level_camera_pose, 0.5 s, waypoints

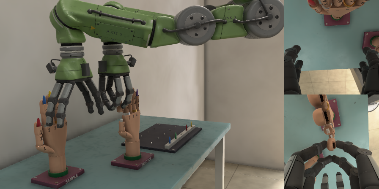R -85 179 902, 0 100 0, 76 0 -65, 12, tips 19 -14 146, 18 14 146, -18 5 145, -18 -5 146. L -175 179 782, 1 100 0, 54 0 84, 126, tips 18 74 147, 18 -74 147, -18 -74 147, -18 74 147. Base. Camera 1185, -1 16 99, 100 3 0
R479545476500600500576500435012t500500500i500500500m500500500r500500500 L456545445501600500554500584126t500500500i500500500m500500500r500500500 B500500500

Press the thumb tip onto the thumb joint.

R480551476500600500584500445000t500527484i500461475m500464474r500536473 L456544445
